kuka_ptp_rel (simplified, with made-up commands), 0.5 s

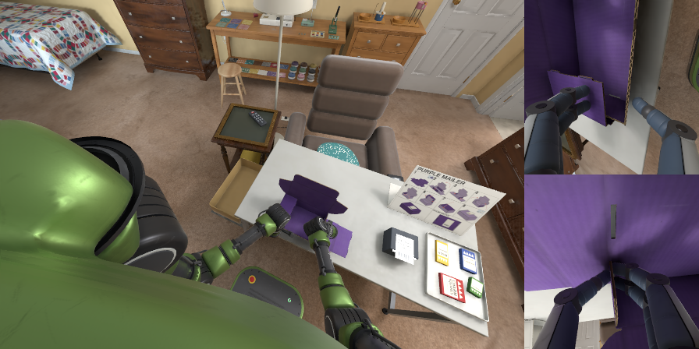R joints -26 1 70 -47 -72 -39, 507 -116 742, 47 7 -88, -4 100 6, 0, tips 0 -8 145, 12 7 144, -12 7 146. L joints -26 -12 97 2 -93 20, 410 85 797, 54 -5 -84, -84 10 -54, 59, tips 0 38 145, 12 -38 147, -12 -37 146. Torso joints 720. Base. Camera 92 31 1713, 49 24 -84, 44 -90 0

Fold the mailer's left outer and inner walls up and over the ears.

R: PTP_REL {A1 0.00, A2 0.04, A3 -0.07, A4 0.00, A5 0.01, A6 0.01}
L: PTP_REL {A1 -2.89, A2 -0.28, A3 -3.66, A4 -2.46, A5 9.48, A6 7.37}
L: GRIP(59.4)
L: SET_index({index_x 0.0, index_y 1.3, index_z -0.1})
